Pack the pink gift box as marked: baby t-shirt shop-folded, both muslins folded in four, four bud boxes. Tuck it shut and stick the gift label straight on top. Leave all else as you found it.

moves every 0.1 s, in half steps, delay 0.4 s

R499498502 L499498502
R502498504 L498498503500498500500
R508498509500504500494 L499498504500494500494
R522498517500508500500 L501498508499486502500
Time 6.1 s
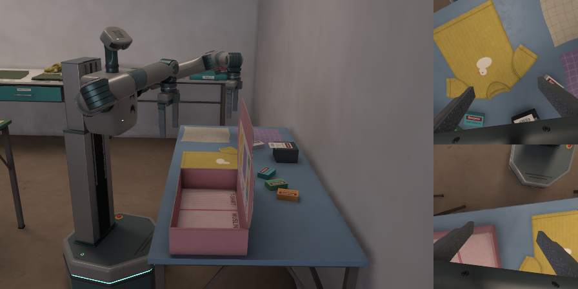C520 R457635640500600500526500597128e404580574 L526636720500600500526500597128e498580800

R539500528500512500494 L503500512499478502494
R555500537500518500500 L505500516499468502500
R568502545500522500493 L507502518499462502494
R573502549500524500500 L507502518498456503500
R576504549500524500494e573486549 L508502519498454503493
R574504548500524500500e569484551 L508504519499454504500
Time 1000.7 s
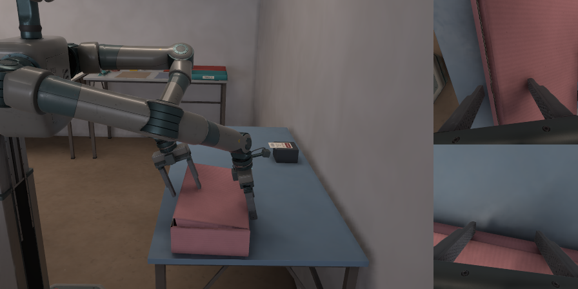C520 R541678560524596512500512401119e468579497 L481669568536593499593464497089e468557637

hold
hold
hold
hold
hold
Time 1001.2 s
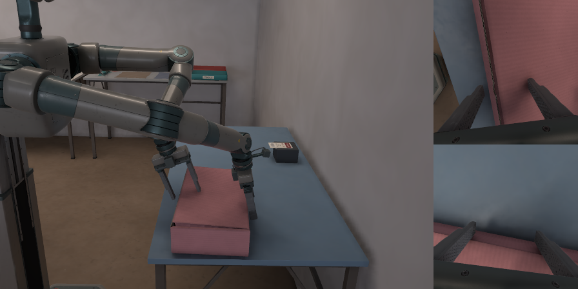C520 R541678560524596512500512401119e468579497 L480671568536593499593464497089e468559637

L494502501
L493502499
L492504501500500503500
L490506500
L490506500
L490506500500500503500
L492506501
L493506502500500503500
L494506501
L496506502
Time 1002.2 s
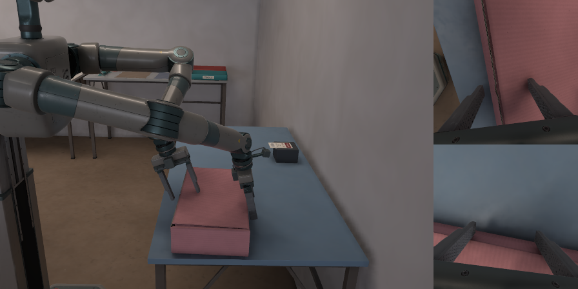C520 R541678560524596512500512401119e468579497 L480672568535594499594465497089e468560637

L497508500
L497506500
L497506500
hold
hold
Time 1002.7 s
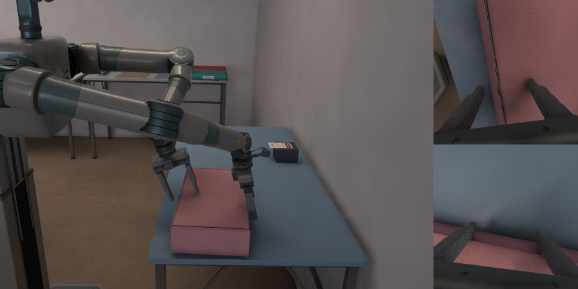C520 R541678560524596512500512401119e468579497 L479673568534594499594466497089e468561637

hold
R500488500 L496492502
R503476502500502500497 L493480502502500501497
R507452501499502502500 L494458505500500500497
R510434497499504502497 L496436512500500497497
R506420482496506502500 L503424535500500490500
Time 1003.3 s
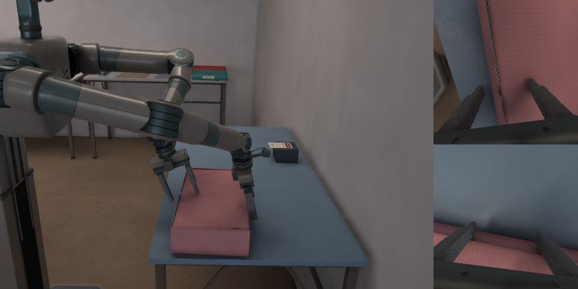C520 R541678560524596512500512401119e468579497 L479674568534594499594466497089e468562637

R502416468499510502497 L515422559499500484497e488438561
R496422454499512502500e501448460 L526430581499500482500e482444579
R492432445499512502497 L532440593499500482497e476452590
R489444439499512502500 L536452601499500482500e468482610
R488454437499512502497 L538462608499500482497e460504623
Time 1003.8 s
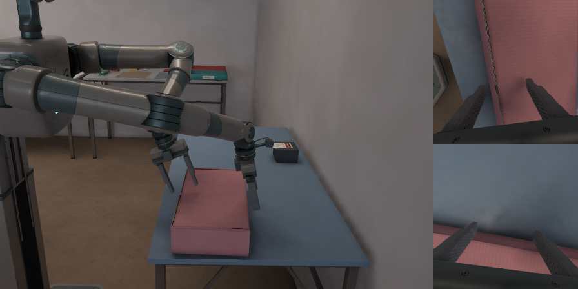C520 R543667559523597510497511401111e469574496 L479664572537593499593463497080e468555640

R483462434500512503500 L539470609499500482500e453518633
R480466434500512503497 L542474609500500480497e445532632
R473470434500512503500 L545478608500500480500e439532627
R469474433499510502497 L548480608500498480497e434532621
R464476432499510502500 L548482608500500480500e430530610
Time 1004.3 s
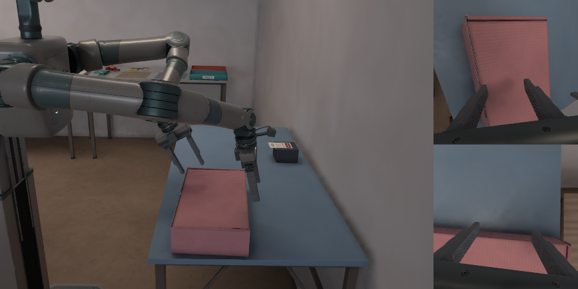C520 R542655547523597508488511401105e468563486 L486653591549587498587451497074e462547660

R460480431499510502497 L548484608500500480497e421540611
R457482431499512502500 L549486606500500480500e419536604
R454482432499510502497 L549486609500500480497
R453486433500510503500 L549488609500500480500
R453486433500510503497 L551488608499498482497
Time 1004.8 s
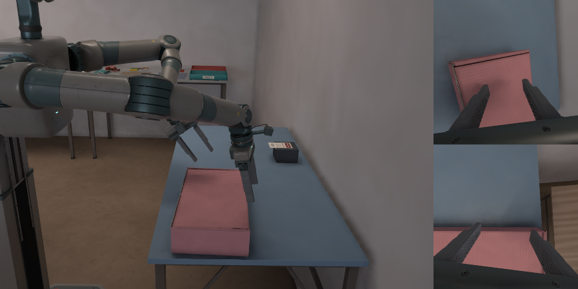C520 R536650533523597506481510402096e465557472 L496649614560580498580440498065e449553686

R456486433500512503500 L549490606499498482500
R455488434499512502497 L548492608499498482497e436506554
R456488436498512503500 L545494608501498483500
R455488437498512503497 L544496610501498483497
R456488436499512502500e467484451 L544498610501498486500
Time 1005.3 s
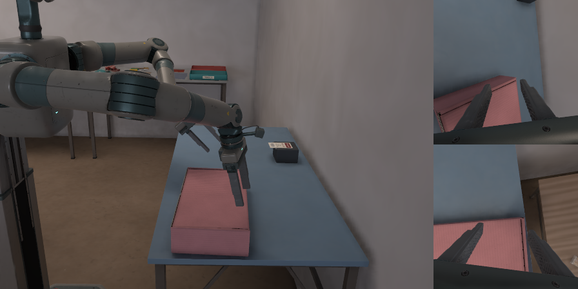C520 R528646520522597504473510404090e459553458 L507647636570571498571430498059e432558706

R455490437500512503497 L544500610501498486497
R452492438500512503500 L544498610499498484500
R453494440500512503497 L541500607499496484497
R456494443499512502500 L537502602500496487500
R461494449499510502497 L533502589500498487497
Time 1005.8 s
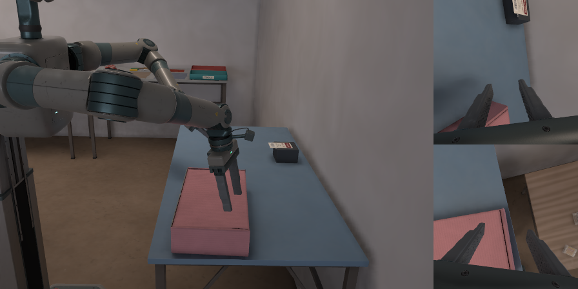C520 R519644506522598501465509407081e452551446 L516647659578563499563422499050e419560716

R469496461499508502500 L526502568e488510506
R478498473499506502497 L516502548501498493496
hold
R492498494500502500497 L503500510
R497498498
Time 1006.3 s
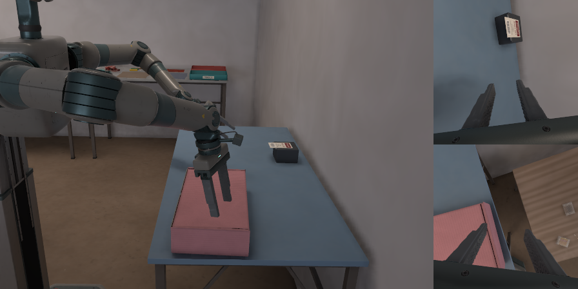C520 R511643495520598499457508410075e444549435 L525647680583555500555417500044e410564721

R497498498500500500497
hold
R498498499500500500497
hold
R497498500500500500497
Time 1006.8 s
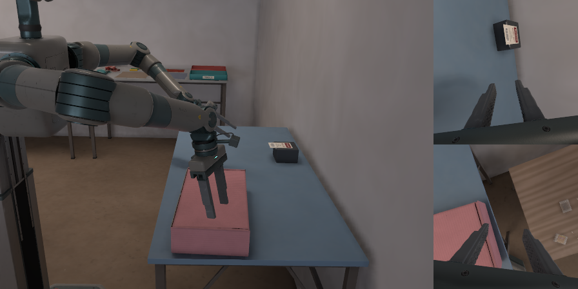C520 R509643492520598498455508411066e441549433 L527648684585553501553415500040e408565722

R498500499 L498496496
R498500499500500500497
hold
R498498499500500500497
hold
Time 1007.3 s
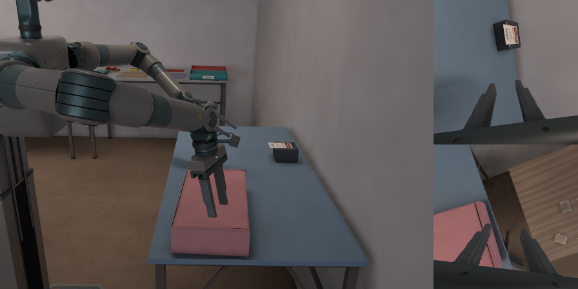C520 R509643492520598498455507411060e441549433 L527648684585553501553415500040e409565721

R498498499500500500497
hold
R497498500500500500497
hold
R496498499500500500497
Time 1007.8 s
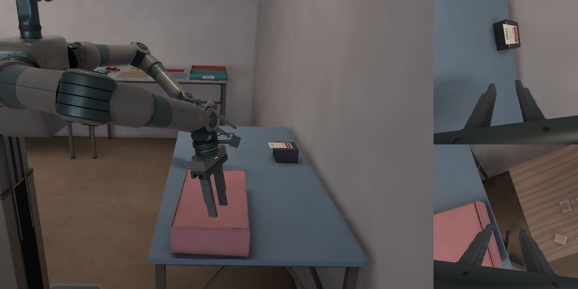C520 R509643492520598498455507411051e442549433 L527648684585553501553415500040e409565721

hold
R497498498501500498497
R498498499
Re502502504 Le504502498
R498498499500500500500 L497496498
